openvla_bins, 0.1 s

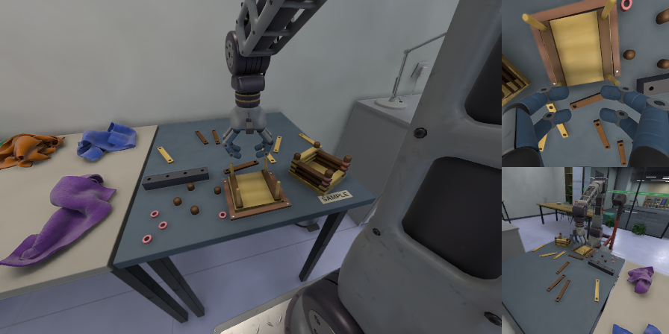R -8 -38 502, 0 78 62, -100 5 -8, 41, tips 19 -29 131, 18 28 130, -18 28 131, -18 -29 130. Base. Head -20 39. Camera 375, 0 -78 -63

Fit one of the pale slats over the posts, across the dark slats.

139 120 143 129 134 134 83 128 128 128 128 128 128 128 128 128 128 128 128 128 128 128 128 128
